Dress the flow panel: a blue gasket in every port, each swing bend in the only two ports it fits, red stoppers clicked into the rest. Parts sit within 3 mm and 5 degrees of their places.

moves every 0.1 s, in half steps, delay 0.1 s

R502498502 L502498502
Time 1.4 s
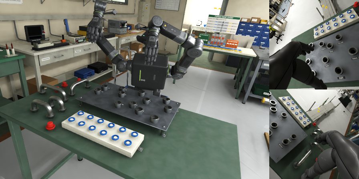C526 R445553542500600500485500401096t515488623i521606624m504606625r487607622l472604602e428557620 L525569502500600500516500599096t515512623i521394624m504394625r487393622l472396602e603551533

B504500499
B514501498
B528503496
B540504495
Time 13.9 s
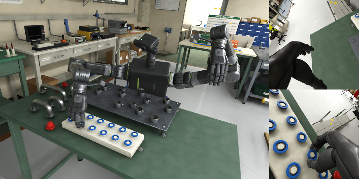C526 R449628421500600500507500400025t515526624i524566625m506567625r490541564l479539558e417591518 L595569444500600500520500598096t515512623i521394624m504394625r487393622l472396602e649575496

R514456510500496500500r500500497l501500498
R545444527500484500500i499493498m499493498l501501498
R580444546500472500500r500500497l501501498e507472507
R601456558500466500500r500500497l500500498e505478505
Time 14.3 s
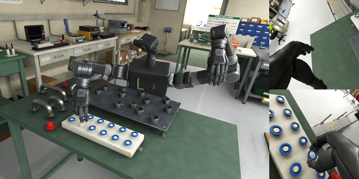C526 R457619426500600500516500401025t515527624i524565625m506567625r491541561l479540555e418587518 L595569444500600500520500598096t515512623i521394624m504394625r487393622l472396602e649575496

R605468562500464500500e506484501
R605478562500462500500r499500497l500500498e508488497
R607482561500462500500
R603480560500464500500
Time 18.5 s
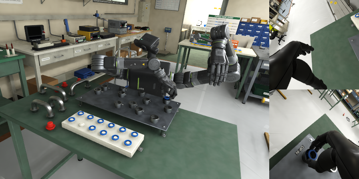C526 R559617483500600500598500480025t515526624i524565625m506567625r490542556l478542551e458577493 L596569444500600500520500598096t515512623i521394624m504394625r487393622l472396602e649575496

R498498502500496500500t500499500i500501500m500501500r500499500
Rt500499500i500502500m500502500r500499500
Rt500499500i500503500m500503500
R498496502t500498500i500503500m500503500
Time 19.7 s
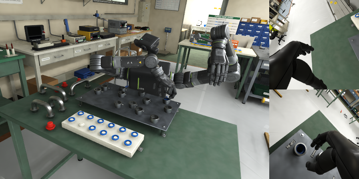C526 R551611470500600500595501470043t515518624i524576625m507576625r490540564l478540557e452577495 L596569444500600500520500598096t515512623i521394624m504394625r487393622l472396602e649575496

R429494390500534500500l500500502e479508506
R429498388498536500500e484510503
R427504388498536500500e489514498
R427508388498536500500l501499501e495514495
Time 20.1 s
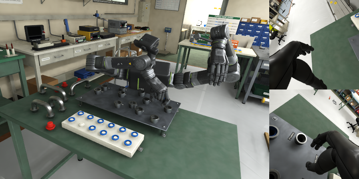C526 R537611448500600501586500448043t515518624i524576625m507576625r490541566l478540559e449580495 L596569444500600500520500598096t515512623i521394624m504394625r487393622l472396602e649575496

R435512401498532500500e501512494
R444516416498526500500e505514491
R456514432498522500500e509512490
R462512441498520500500e509508492
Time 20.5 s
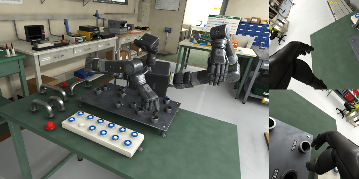C526 R525614429500600501573500432043t515518624i524576625m507576625r490540566l479539560e449582494 L596569444500600500520500598096t515512623i521394624m504394625r487393622l472396602e649575496

R457520436498522500500
R449532423500526500500
R451546425500524500500
R462552441500520500500
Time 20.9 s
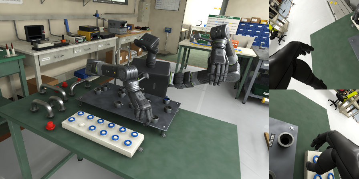C526 R516619415500600501561501421043t515518624i524576625m507576625r490540566l479539560e452586491 L596569444500600500520500598096t515512623i521394624m504394625r487393622l472396602e649575496

R476546467
R490534489
R498518500
hold
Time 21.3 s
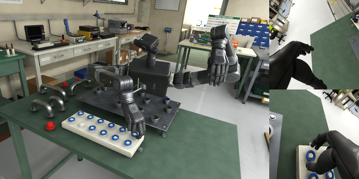C526 R512628408500600501556501417043t515518624i524576625m507576625r490540566l479539560e452590490 L596569444500600500520500598096t515512623i521394624m504394625r487393622l472396602e649575496

hold
hold
hold
R499498504t500506500i500495500m500494500
Rt500511500i500489500m500489500
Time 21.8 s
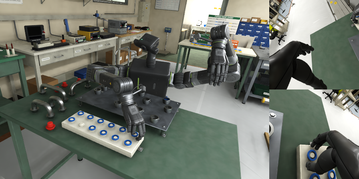C526 R512629408500600501556501417041t515519624i524575625m507575625r490540566l479539560e452590490 L596569444500600500520500598096t515512623i521394624m504394625r487393622l472396602e649575496

R497496505498502500500t500512500i500488500m500488500
Rt500502500i499499500m500499500
Rt500505498i499500499m500498498r500500499l500500499
Rt501511496i499498498m499496497r500500497l500500497
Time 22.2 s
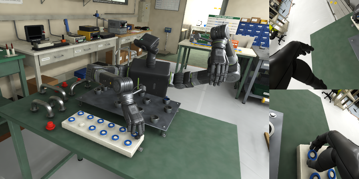C526 R512628409500600500555500417028t515525625i524568625m507569626r490540566l479539560e451590490 L596569444500600500520500598096t515512623i521394624m504394625r487393622l472396602e649575496

Rt501513496i499495498m499494497l501500497
R498496502t501511497r500500497
R501478504t500511498i499494499m500493498r500500497l501501497e507486503
R506458511
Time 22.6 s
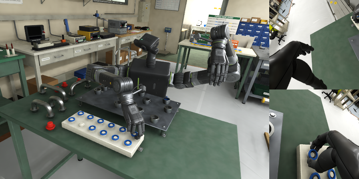C526 R512627409500600500555500417025t516527623i523567624m506568625r491540562l479539556e451589490 L596569444500600500520500598096t515512623i521394624m504394625r487393622l472396602e649575496

R528444532t500509499i500496500m500494499r499500497
R552446556t500507499i500498500m500495499r499500497l500500498
R571456573t500507498l500500498
R576470581t500508498i499497499r500501497l500500498e512462512
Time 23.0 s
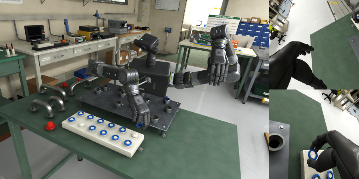C526 R521617417499600500555500417026t515527624i524567625m506568625r490540559l479540553e453582493 L596569444500600500520500598096t515512623i521394624m504394625r487393622l472396602e649575496

R574482579t500510497i499496499m500494498l500501498e514464512
R564490571t500511497e515472508
R547502551t500512497i500495499m500493498r500501499l500501499e513484504
R527506530t500513497i500494499m500492498r500502499l500501499
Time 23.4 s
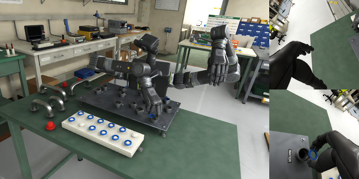C526 R534615431499600499555500417025t515527624i523567625m506568625r490541557l478541551e455575495 L596569444500600500520500598096t515512623i521394624m504394625r487393622l472396602e649575496

R510512514
Rm500492497
Rt501510498i499496499
Rt501508498i499497499m500494498
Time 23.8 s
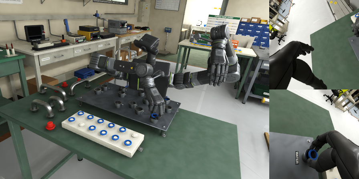C526 R536617432500600500555500417025t515527624i524566625m506568625r490543556l478542551e455576495 L596569444500600500520500598096t515512623i521394624m504394625r487393622l472396602e649575496

hold
Rt500509498
hold
hold
R499496504500496498500t500505499i500499500m500497499
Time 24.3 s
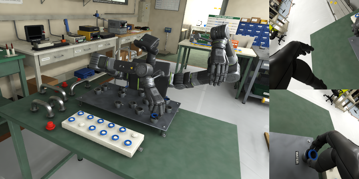C526 R536617432500600500555500417025t515526624i524566625m506568625r490543556l478542551e455576495 L596569444500600500520500598096t515512623i521394624m504394625r487393622l472396602e649575496

Rt501500500i500500501m500499500
R499498504500496500500t500499500i500501500m500501500
Rt500498500i500501500m500502500
Rt500498500i500502500m500503500
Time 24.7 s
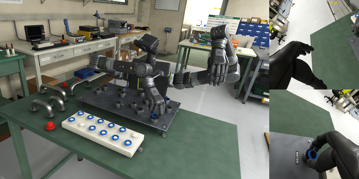C526 R536617433500600500557500418028t515525624i524567625m506569626r490543556l478542551e455576494 L596569444500600500520500598096t515512623i521394624m504394625r487393622l472396602e649575496

R498496502t500497500i500503500m500503500
R498490502t500494500i500507500m500506500r500499504l500499503
R498484500
R493478493500502500500i500505500r500498507l501498506
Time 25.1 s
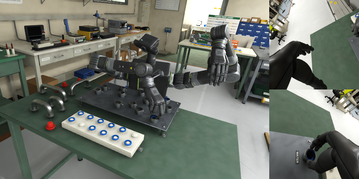C526 R536616433500600500557500418037t515521624i524572625m506574626r490542558l478541552e455576494 L596569444500600500520500598096t515512623i521394624m504394625r487393622l472396602e649575496

R483476483500504500500l500499503
R463478461500508500500r499500503
R448484440500512500500r500500502l500500502e503508495
R435494426500516500500r500500502e509510490
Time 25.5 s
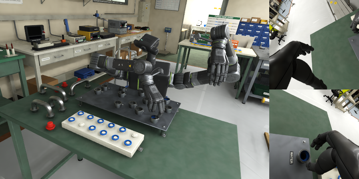C526 R531612427500600500554500416042t515518624i524575625m506576626r490541563l478540556e456576494 L596569444500600500520500598096t515512623i521394624m504394625r487393622l472396602e649575496

R432502420500516500500
R432512420498518500500r500500502l501500502
R434524422498518500500
R437534423498518500500
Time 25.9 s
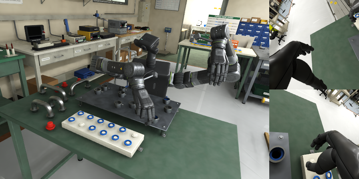C526 R518614411500600500544500410043t515518624i524576625m506576626r490541566l479539559e458581491 L596569444500600500520500598096t515512623i521394624m504394625r487393622l472396602e649575496

R439542427500516500500r500499500
R448546440500514500500
R460546456498512500500
R475540474e509524490
